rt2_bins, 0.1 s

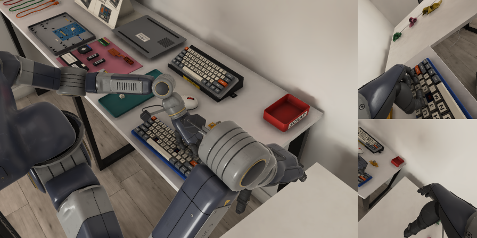R 334 -489 366, 0 0 -100, 100 0 0, 96, tips 15 -12 123, 21 106 124, 4 106 125, -13 107 122, -28 104 102. L 476 -125 25, 0 0 -100, -1 100 0, 11, tips 18 -28 107, 19 -63 108, 6 -45 63, -10 -43 56, -22 -42 50. Base. Camera -2 -676 920, 44 55 -71, 74 -67 -5

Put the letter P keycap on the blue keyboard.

0 128 128 128 128 128 128 0 128 128 128 128 128 128 128 128 128 128 128 128 128 128 128 128 128 128 128 128 128 226 128 126 128 128 130 128 128 128 133 128 129 132 128 129 132 128 128 128
